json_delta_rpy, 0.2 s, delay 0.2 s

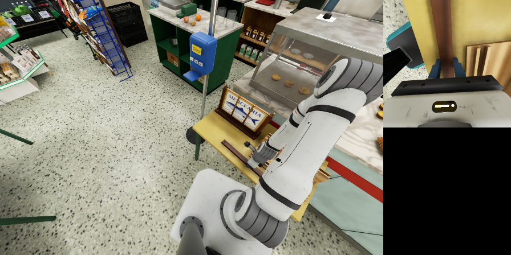R 359 -38 17, 1 0 -100, 93 -37 1, 30. Base. Camera -14 181 812, 48 24 -84, 45 -89 0

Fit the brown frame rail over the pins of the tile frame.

{"arm": {"position": {"x": 0.0, "y": 0.1, "z": 3.4}, "grip": 0.00}}
